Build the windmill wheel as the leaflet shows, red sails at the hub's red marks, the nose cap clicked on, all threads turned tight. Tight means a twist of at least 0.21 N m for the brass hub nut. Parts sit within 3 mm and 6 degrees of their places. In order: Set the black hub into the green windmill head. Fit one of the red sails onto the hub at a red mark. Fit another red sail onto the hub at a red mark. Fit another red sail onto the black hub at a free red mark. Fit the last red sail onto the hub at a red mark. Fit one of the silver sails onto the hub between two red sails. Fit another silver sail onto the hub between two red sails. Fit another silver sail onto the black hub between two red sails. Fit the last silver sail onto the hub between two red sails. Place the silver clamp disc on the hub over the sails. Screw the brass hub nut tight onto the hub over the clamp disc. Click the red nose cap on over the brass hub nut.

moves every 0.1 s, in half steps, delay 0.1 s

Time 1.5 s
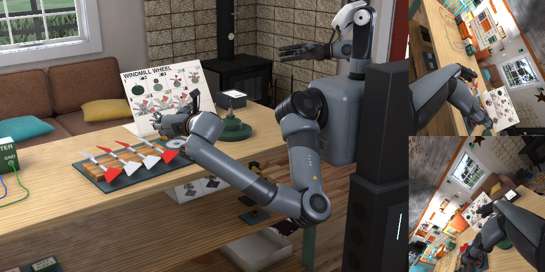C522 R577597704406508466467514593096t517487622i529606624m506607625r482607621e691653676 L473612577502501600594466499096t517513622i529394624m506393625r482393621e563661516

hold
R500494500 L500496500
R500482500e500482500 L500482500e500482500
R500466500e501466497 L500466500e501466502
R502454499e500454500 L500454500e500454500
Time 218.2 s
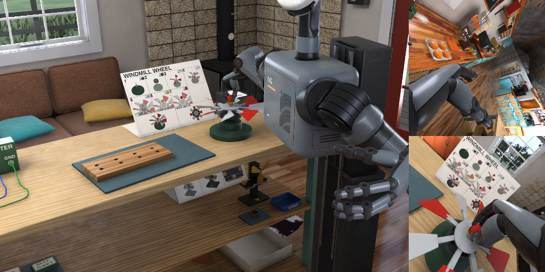C522 R520650729497600500431498573016t518531623i525562624m506564623r486543556e588646652 L556590429402501521519466592096t517513622i529394624m506393625r482393621e633639505

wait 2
Rt501516495i499491497m500492497
Rt499500500i500499500m500499500
Rt500499500i500501500m500501500
Rt500499500i500502500m500502500
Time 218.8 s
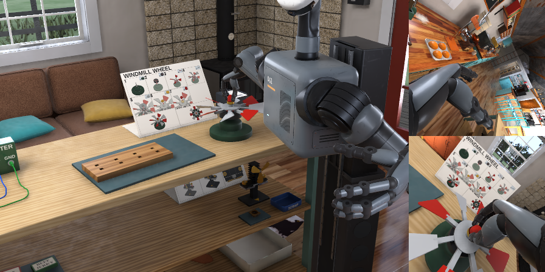C522 R520650729498600500431499573019t518529624i525563625m506565624r486543556e588646652 L556590429402501521519467592096t517513622i529394624m506393625r482393621e633639505

Rt500499500i500502500m500502500
Rt500498500i500502500m500502500
Rt500491500i501509500m500508500r500499504
Rt500492500m500508500r500499505
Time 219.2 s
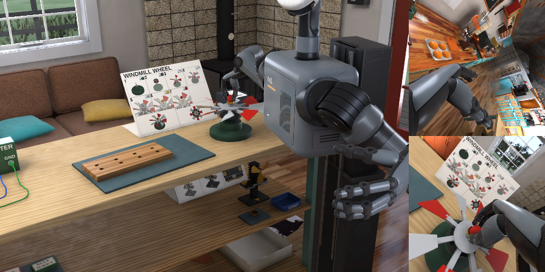C522 R520649729498600500431498573024t518527624i525566625m506567624r486542556e588646652 L556590429402501521519466592096t517513622i529394624m506393625r482393621e633639505

Rt499495500m500505500r500499505
Ri500502500r500499506
Rr500499505
Rr500499504
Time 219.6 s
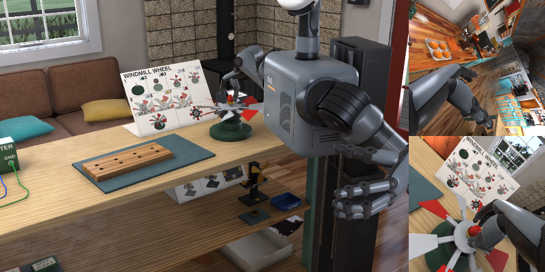C522 R520649729498600500431499573037t517520624i526574625m506574624r487541563e588646652 L556590429402501521519466592096t517513622i529394623m506393625r482393621e633639505

R500492500r500500502
R500478500
R495464498500498500500r500500501
R485452497503496501500
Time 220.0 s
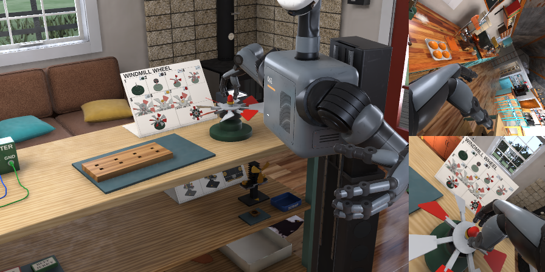C522 R520646729498600500431499573037t517520624i526574625m506574624r487540566e588645653 L556590429402501521519466592096t517513622i529394624m506393625r482393621e633639505

R463448491506490503500
R433454482514482508500
R412464478519478510500t500495500i500505500m500505500
R404474476522476511500t500489500i501511500m500511500
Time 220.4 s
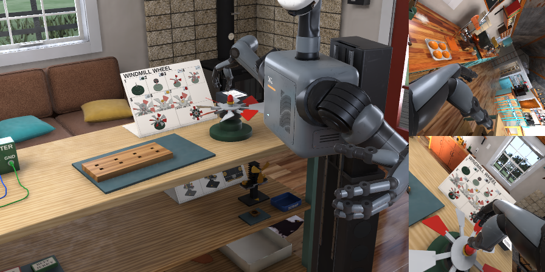C522 R509636727493600507425491565038t517520624i526574625m506574624r487540567e585643659 L556590429402501521519466592096t517513622i529394624m506393625r482393621e633639505

R403480474522474511500t500489500
R403484474521474509500
R409488477520476507500
R420494480518480508500
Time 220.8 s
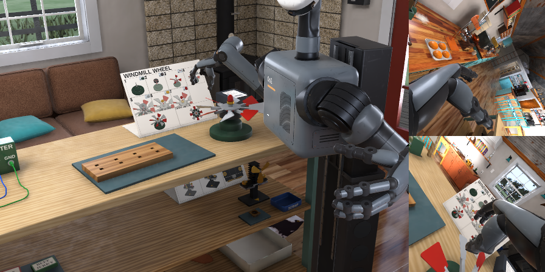C522 R487631722485597521415476547059t517509624i527584625m506584624r487540567e578644663 L556590429402501521519466592096t517513622i529394623m506393625r482393621e633639505

R438500484513486507500
R460506490506494503500
R479508496503498501500
R492504498
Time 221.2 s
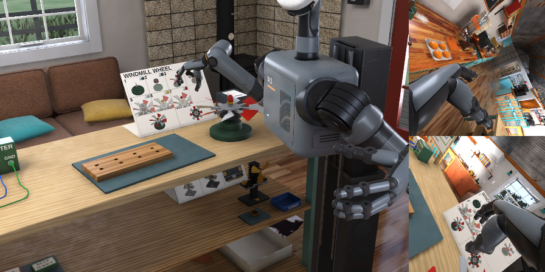C522 R475632719480594527412470538060t517508624i527585625m506585624r487540567e572645665 L556590429402501521519466592096t517513622i529394623m506393625r482393621e633639505

hold
hold
hold
hold
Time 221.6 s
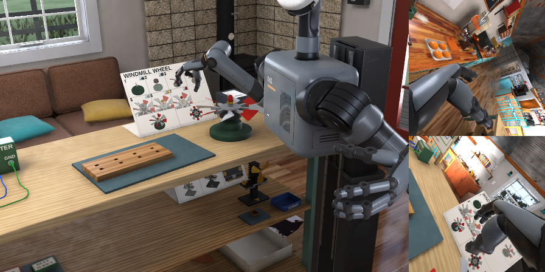C522 R475632719480594527412470538060t517508624i527585625m506585624r487540567e572645665 L556590429402501521519466592096t517513622i529394624m506393625r482393621e633639505

hold
hold
hold
hold
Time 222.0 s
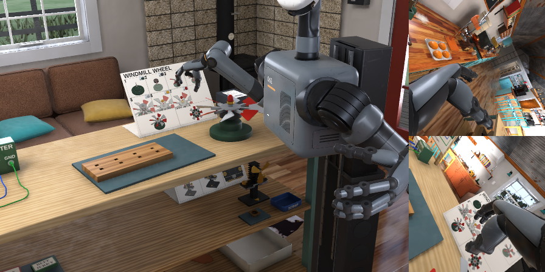C522 R475632719480594527412470538060t517508624i527585625m506585624r487540567e572645665 L556590429402501521519466592096t517513622i529394624m506393625r482393621e633639505

done
